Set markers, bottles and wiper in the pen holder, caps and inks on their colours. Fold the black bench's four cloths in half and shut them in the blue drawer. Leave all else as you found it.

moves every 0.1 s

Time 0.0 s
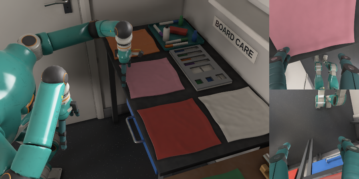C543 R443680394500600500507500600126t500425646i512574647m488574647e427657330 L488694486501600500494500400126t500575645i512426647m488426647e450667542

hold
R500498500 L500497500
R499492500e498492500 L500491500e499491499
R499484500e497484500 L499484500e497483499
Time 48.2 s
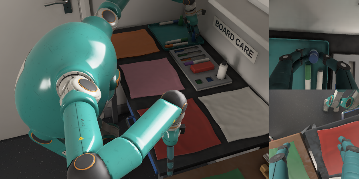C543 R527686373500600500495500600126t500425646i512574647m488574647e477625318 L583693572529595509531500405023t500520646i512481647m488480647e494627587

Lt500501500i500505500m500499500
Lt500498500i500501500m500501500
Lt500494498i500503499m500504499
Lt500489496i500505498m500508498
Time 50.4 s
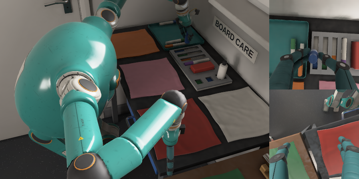C543 R527686373500600500495500600126t500425646i512574647m488574647e477625318 L569681546530595509531500405020t500518645i512483647m488481647e493623586

L510500464
L510500464
L510500465
L510500465
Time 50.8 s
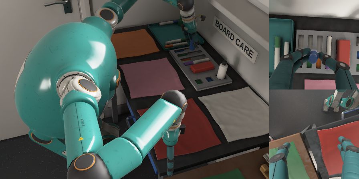C543 R527686373500600500495500600126t500425646i512574647m488574647e477625318 L573681530530595509531500405020t500518645i512483647m488481647e507628581

L510500465
L510500465
L510500465501500500500
L509501466
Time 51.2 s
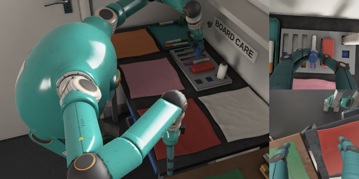C543 R527686373500600500495500600126t500425646i512574647m488574647e477625318 L578681514529595510531500405020t500518645i512483647m488481647e521633571

L509500466e524504475
L510500465e523502473
L510500464e522501471
L510500464e521504470
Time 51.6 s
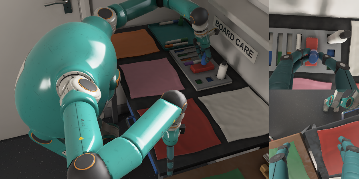C543 R527686373500600500495500600126t500425646i512574647m488574647e477624318 L582681499529595510531500405020t500518645i512483647m488481647e531634559

L510501465e519503469
L509503467e516503471
L507505475e511503478
L504512485e506509489
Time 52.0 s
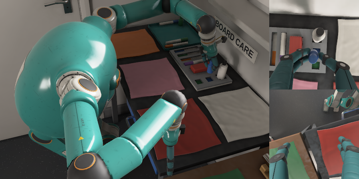C543 R527686373500600500495500600126t500425646i512574647m488574647e477624318 L587682485529595510531501405020t500518645i512483647m488481647e539636547

L502513494e502509497
L500512499e500506500
L500509500
L500507500
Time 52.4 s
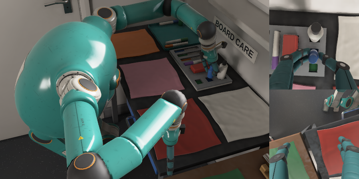C543 R527686373500600500495500600126t500425646i512574647m488574647e477624318 L587687483529595510531500405020t500518645i512483647m488481647e539638546

hold
L499501500
hold
L500500500
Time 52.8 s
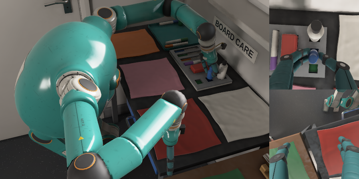C543 R527686373500600500495500600126t500425646i512574647m488574647e477624318 L587688483530595510531500405020t500518645i512483647m488481647e539639546

hold
L500502499
L500505498
L499507499t500493498i500507498
L499507500
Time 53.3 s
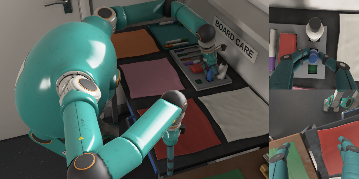C543 R527686373500600500495500600126t500425646i512574647m488574647e477624318 L587690483529595510531500405020t500518645i512483647m488481647e539640545

L500506500
L500505500
L500503500
hold
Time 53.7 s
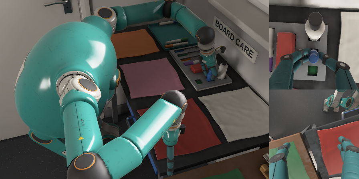C543 R527686373500600500495500600126t500425646i512574647m488574647e477624318 L587692483530595510531500405020t500519646i512483647m488481647e539641546

hold
Lt500496499i500503499m500504499
Lt500499500i500501500m500500501
Lt500502500i500498500m500498500
Lt500503500i500497500m500497500
Lt500504500i500496500m500496500
L500501500t500508500i500491500m500492500
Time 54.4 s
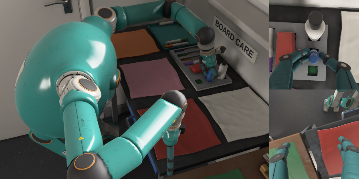C543 R527686373500600500495500600126t500425646i512574647m488574647e477624318 L587693483529595510531500405026t500522646i512480647m488478647e539641546

Lt500508500i500491500
hold
hold
hold
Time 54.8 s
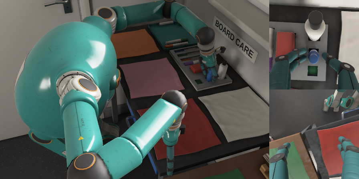C543 R527686373500600500495500600126t500425646i512574647m488574647e477624318 L587693483529595510531500405042t500530646i512471647m488472647e539641546

hold
hold
L500494500
L499487500
L498481500
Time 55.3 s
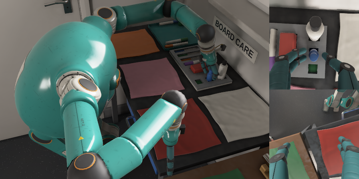C543 R527686373500600500495500600126t500425646i512574647m488574647e477624318 L586689483529595510531500405042t500530646i512471647m488471647e539640546

L498478500
L498477500
L497477502
L495481511
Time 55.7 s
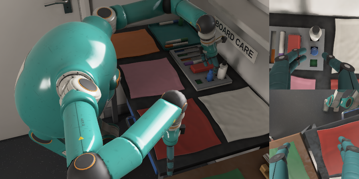C543 R527686373500600500495500600126t500425646i512574647m488574647e477624318 L585679484530595510531500405042t500530646i512471647m488471647e539635546

L493486522
L491492531
L490498538
L490500540
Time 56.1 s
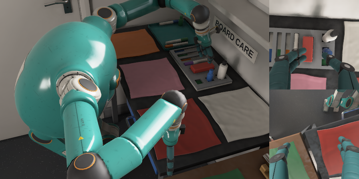C543 R527686373500600500495500600126t500425646i512574647m488574647e477624318 L581676498530595510531500405042t500530646i512471647m488471647e533633557

L490500539
L490501539
L490501539
L490501539
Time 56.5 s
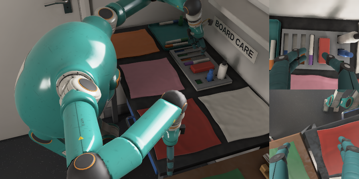C543 R527686373500600500495500600126t500425646i512574647m488574647e477624318 L576676515530595510531500405042t500530646i512471647m488471647e521631571

L490500538t500501500i500499500m500499500
L490500538
L490500539
L490501539
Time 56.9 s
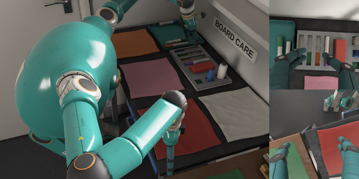C543 R527686373500600500495500600126t500425646i512574647m488574647e477624318 L571676533530595510531500405043t500531646i512471647m488471647e506627581

L490501539
L490500539
L490500540
L490501540
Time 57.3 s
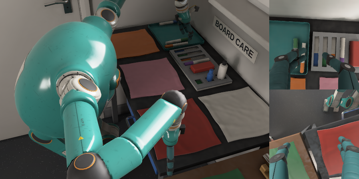C543 R527686373500600500495500600126t500425646i512574647m488574647e477624318 L567677550530595510531501405044t500531646i512471647m488471647e490621587

L490501539i500499500m500499500
L491500538
L493500538499500500500e474491502
L497500538
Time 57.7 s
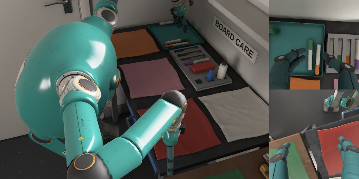C543 R527686373500600500495500600126t500425646i512574647m488574647e477624318 L563677567529595509531500405044t500531646i512470647m488470647e477615588

L500500538
L501500537
L503500537
L503500537
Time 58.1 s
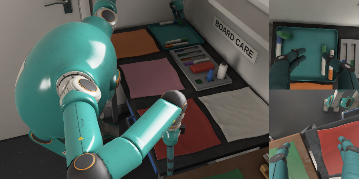C543 R527686373500600500495500600126t500425646i512574647m488574647e477625318 L563677584529595509531500405044t500531646i512470647m488470647e472614588

L503500536
L503500537
L503500537
L503500537
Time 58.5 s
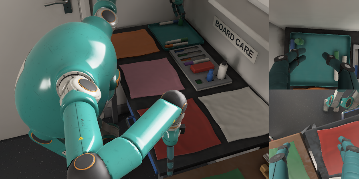C543 R527686373500600500495500600126t500425646i512574647m488574647e477625318 L564677600529595509531500405044t500531646i512470647m488470647e473614588

L503500537
L504502535
L505504530
L507508520
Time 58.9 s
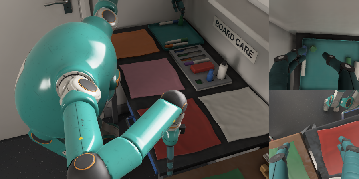C543 R527686373500600500495500600126t500425646i512574647m488574647e477625318 L566678615529595509531500405044t500531646i512470647m488470647e476616588

L508510509
L507509503
L505506502
L502503501
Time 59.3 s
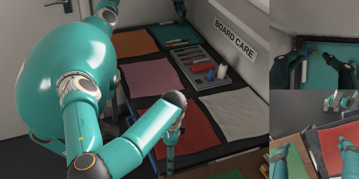C543 R527686373500600500495500600126t500425646i512574647m488574647e477625318 L568682616529595509531500405044t500531646i512470647m488470647e480618589

L500501500
hold
hold
L500503500500500499500
L501507499i500501500m500501500
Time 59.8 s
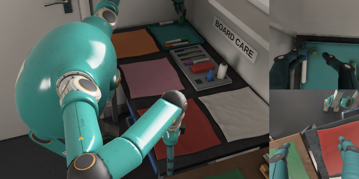C543 R527686373500600500495500600126t500425646i512574647m488574647e477625318 L568682616530595509531500405044t500531646i512470647m488470647e480618589

L500510499
L500513500t500499500i500502500
L500513500
L500512499t500498499m500502499
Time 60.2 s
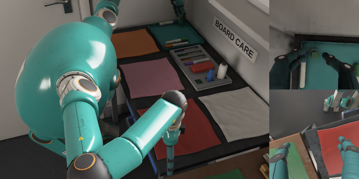C543 R527686373500600500495500600126t500425646i512574647m488574647e477625318 L568688616530595509531500405043t500530646i512471647m488471647e481619589

L500512499
L500511499m500501500
L501508499
L501506500
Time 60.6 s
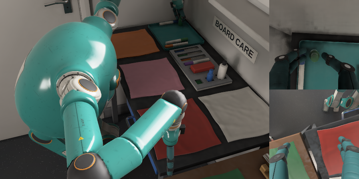C543 R527686373500600500495500600126t500425646i512574647m488574647e477625318 L569692616530595509531500405040t500529645i512472647m488472647e481620589

L500503500
hold
hold
hold
Lt500496501i500506500m500506500
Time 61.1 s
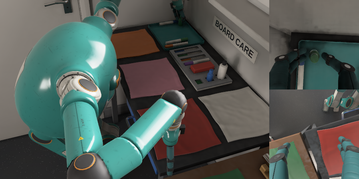C543 R527686373500600500495500600126t500425646i512574647m488574647e477625318 L568693616530595509531500405040t500529645i512472647m488472647e481620589

hold
Lt500496501i500506500m500506500
Lt500494500i500506500m500506500
Lt500494500i500506500m500506500
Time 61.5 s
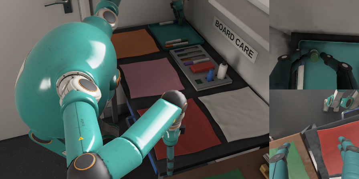C543 R527686373500600500495500600126t500425646i512574647m488574647e477625318 L569693616530595509530500405029t500524646i512478647m488478647e481620589

Lt500494500i500506500m500506500
Lt500494500i500506500m500506500
Lt500499499i500506499m500501499
Lt500496498i500502499m500504498
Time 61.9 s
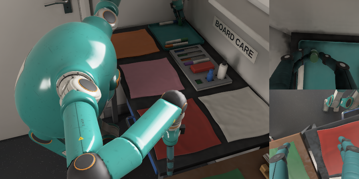C543 R527686373500600500495500600126t500425646i512574647m488574647e477625318 L568693616530595509531500405021t500520647i512483647m488481648e481620589

Lt500491497i500505498m500507498
Lt500487495i500506497m500509497
Lt500490497i500506498m500507498
Lm500508498
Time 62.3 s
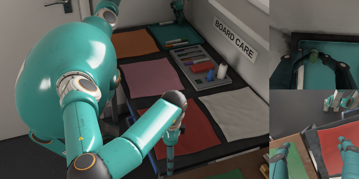C543 R527686373500600500495500600126t500425646i512574647m488574647e477625318 L569693616530595509531500405020t500519646i512484647m488482647e481620589

hold
hold
L499495500
L498489499
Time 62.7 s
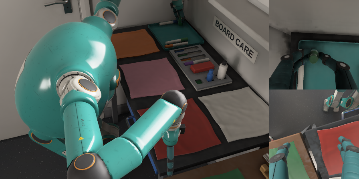C543 R527686373500600500495500600126t500425646i512574647m488574647e477625318 L568692616530595509530500405020t500519646i512484647m488482647e481620589

L497484497
L496483495
L495484486
L493487476
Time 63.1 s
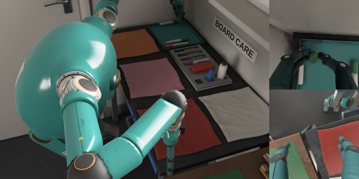C543 R527686373500600500495500600126t500425646i512574647m488574647e477625318 L567685612530595509531500405020t500519646i512484647m488482647e478617588

L492491469e487494500
L492496464500500501500e489498501
L493497462e491497500
L492498463
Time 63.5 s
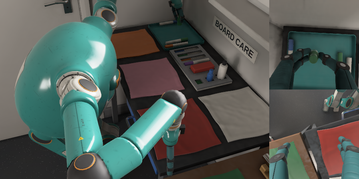C543 R527686373500600500495500600126t500425646i512574647m488574647e477625318 L564682597530595510531500405020t500519646i512484647m488482647e473615588

L492498462
L492497461
L492497462
L492497463
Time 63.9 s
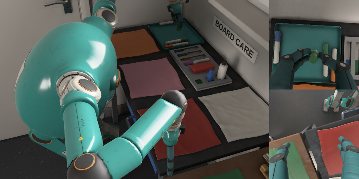C543 R527686373500600500495500600126t500425646i512574647m488574647e477625318 L560681580530595510531500405020t500519646i512484647m488482647e471613588

L492497463
L493498462
L494498461
L496498461
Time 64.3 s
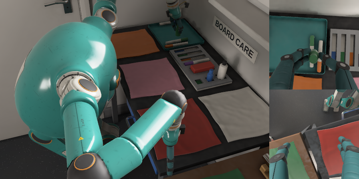C543 R527686373500600500495500600126t500425646i512574647m488574647e477625318 L558680563530595510531500405020t500519646i512484647m488482647e473613588

L501499462
L505500462
L507500462
L507500462
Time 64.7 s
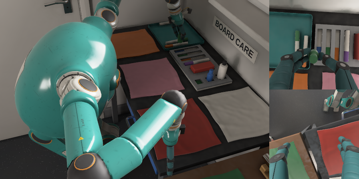C543 R527686373500600500495500600126t500425646i512574647m488574647e477625318 L559680546530595509531500405020t500519646i512484647m488482647e484619588

L507500462
L507501462e538514488
L508501462
L508500462
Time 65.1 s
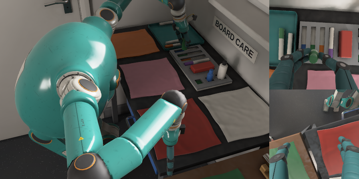C543 R527686373500600500495500600126t500425646i512574647m488574647e477625318 L563680529530595509531500405020t500519646i512484647m488482647e501625583

L507500462
L508500462m500509497
L508501463
L507501463501500500500
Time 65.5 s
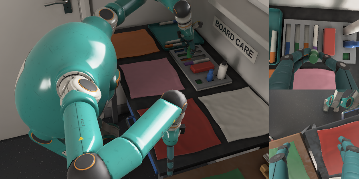C543 R527686373500600500495500600126t500425646i512574647m488574647e477625318 L567680512530595509531500405020t500519646i512484647m488482647e517631574

L507500462
L508500462
L508500462
L507501462e523502468
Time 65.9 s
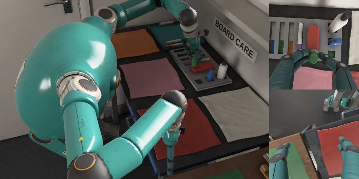C543 R527686373500600500495500600126t500425646i512574647m488574647e477625318 L570680495529595510531500405020t500519646i512484647m488482647e531635560

L507501463
L507502464
L505508473
L503511484
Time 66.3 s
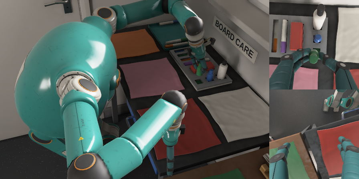C543 R527686373500600500495500600126t500425646i512574647m488574647e477625318 L574682481529595510531501405020t500519646i512484647m488482647e539636547

L501513492
L500513497
L500511500
L500508501
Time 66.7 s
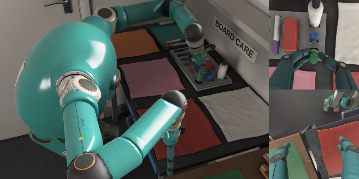C543 R527686373500600500495500600126t500425646i512574647m488574647e477624318 L574687478529595510531500405020t500519646i512484647m488482647e540639545

hold
hold
hold
L500502500
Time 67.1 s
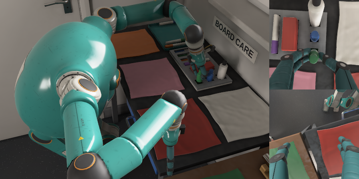C543 R527686373500600500495500600126t500425646i512574647m488574647e477624318 L574688479530595510531500405020t500519646i512484647m488482647e540640545

L500505500
L500507500
L500507500
L499506500
